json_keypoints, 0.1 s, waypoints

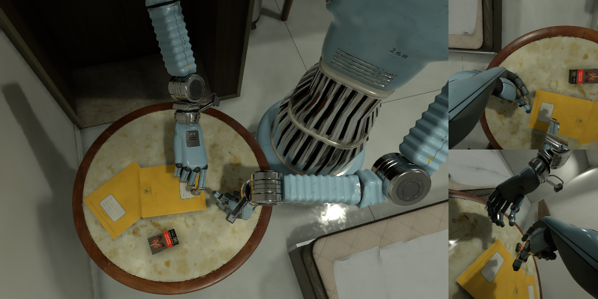R 511 -266 621, 22 -20 -95, 70 71 2, 37, tips 16 47 128, 16 131 128, 7 69 82, -9 63 71, -20 61 62. L 515 -168 582, -3 -91 -42, -1 -42 91, 32, tips 16 -65 127, 25 -113 128, 7 -114 128, -11 -114 122, -27 -117 106. Camera 757 -65 1501, -38 -17 -91, -49 87 4
{"right": {"points": [484.2, -242.0, 735.3, 491.2, -286.0, 620.3, 530.8, -245.6, 621.2], "thumb": [16.3, 46.9, 127.8], "index": [16.0, 130.7, 127.7], "middle": [6.8, 69.4, 81.9], "ring": [-9.0, 62.8, 71.3], "little": [-20.3, 60.9, 62.4]}, "left": {"points": [519.0, -58.7, 631.8, 515.1, -178.6, 605.4, 515.8, -156.7, 557.9], "thumb": [16.4, -64.6, 127.0], "index": [24.7, -113.2, 128.0], "middle": [6.6, -113.8, 127.5], "ring": [-11.2, -114.2, 122.2], "little": [-27.3, -117.1, 105.8]}}

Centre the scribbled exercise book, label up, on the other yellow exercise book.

{"right": {"points": [444.1, -215.9, 709.2, 455.1, -266.2, 597.2, 494.8, -226.4, 597.3], "thumb": [16.5, 47.1, 127.7], "index": [16.5, 130.9, 127.2], "middle": [6.9, 69.1, 81.2], "ring": [-9.7, 62.9, 71.5], "little": [-19.7, 60.9, 61.4]}, "left": {"points": [537.3, -20.1, 645.1, 533.4, -139.2, 615.3, 533.6, -115.9, 568.3], "thumb": [16.5, -64.8, 126.6], "index": [24.7, -113.1, 128.0], "middle": [6.3, -113.0, 127.5], "ring": [-11.1, -113.9, 122.1], "little": [-27.9, -117.4, 105.8]}}
